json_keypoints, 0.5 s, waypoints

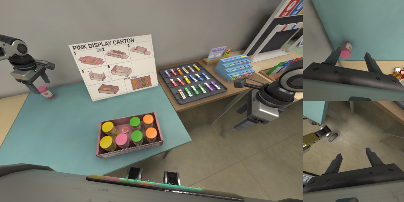R 338 -317 127, 0 0 -100, 90 -43 0, 73. L 438 615 115, -4 28 -96, -99 -13 0, 72. Base. Head 6 52. Camera 114 8 483, 61 6 -79, 10 -99 0
{"right": {"points": [338.1, -317.4, 247.5, 296.4, -297.6, 127.3, 380.5, -337.4, 127.6]}, "left": {"points": [442.3, 582.1, 230.1, 392.2, 609.4, 114.9, 483.5, 621.0, 114.7]}, "base": [0.0, 0.0, 0.000], "head": [0.103, 0.909]}

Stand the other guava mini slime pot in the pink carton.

{"right": {"points": [338.3, -317.5, 247.5, 296.6, -297.7, 127.4, 380.6, -337.5, 127.6]}, "left": {"points": [461.0, 636.4, 228.3, 411.0, 668.0, 114.1, 502.6, 677.6, 113.8]}}
